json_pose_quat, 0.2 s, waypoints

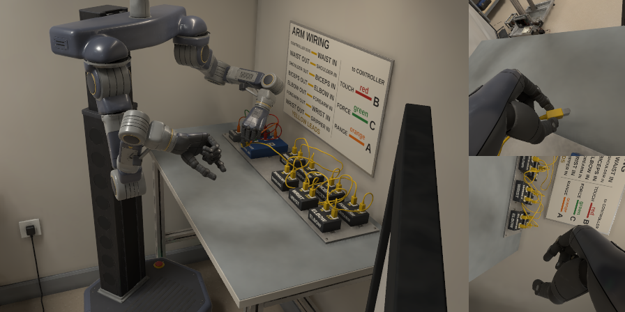R 455 -244 1052, 85 0 -53, 1 100 0, 19, tips 15 23 125, 16 71 125, 6 43 74, -10 40 66, -21 39 60. L 281 267 900, -15 0 -99, -6 100 1, 3, tips 15 -33 124, 17 -57 126, 7 -45 63, -10 -42 56, -22 -42 51. Base. Camera 1019 -1221 1637, -42 80 -43, 88 48 3
{"right": {"position": [0.455, -0.244, 1.052], "rotation": [0.485, 0.002, 0.875, -0.001], "gripper": 0.019, "thumb": [0.015, 0.023, 0.125], "index": [0.016, 0.071, 0.125], "middle": [0.006, 0.043, 0.074], "ring": [-0.010, 0.040, 0.066], "little": [-0.021, 0.039, 0.060]}, "left": {"position": [0.281, 0.267, 0.900], "rotation": [0.078, 0.029, -0.997, -0.001], "gripper": 0.003, "thumb": [0.015, -0.033, 0.124], "index": [0.017, -0.057, 0.126], "middle": [0.007, -0.045, 0.063], "ring": [-0.010, -0.042, 0.056], "little": [-0.022, -0.042, 0.051]}, "base": [0.000, 0.000, 0.000]}

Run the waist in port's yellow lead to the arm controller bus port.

{"right": {"thumb": [0.016, 0.023, 0.124], "index": [0.015, 0.071, 0.125], "middle": [0.006, 0.044, 0.074]}, "left": {"position": [0.282, 0.267, 0.905], "rotation": [0.073, 0.027, -0.997, 0.001], "gripper": 0.000, "thumb": [0.016, -0.042, 0.122], "index": [0.018, -0.047, 0.122], "little": [-0.021, -0.041, 0.051]}}
